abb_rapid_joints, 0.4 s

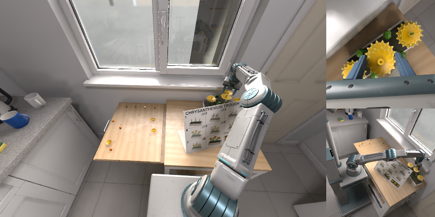R joints 37 59 35 51 -40 61 28, 741 -313 221, 25 -19 -95, -57 -82 1, 60. Torso joints 536. Base. Head 3 46. Camera 4 154 769, 70 3 -72, 5 -100 0
MoveAbsJ [37.4,58.9,35.2,50.7,-39.6,61.4,27.5], vmax, fine, tool0;
g_MoveTo 60.1;
Set_torso [535.8];
Set_base [0.0,0.0,0.0];
Set_head [2.8,45.7];

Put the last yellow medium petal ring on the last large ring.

MoveAbsJ [37.1,59.8,35.1,49.5,-39.6,61.5,27.2], vmax, fine, tool0;
g_MoveTo 50.1;
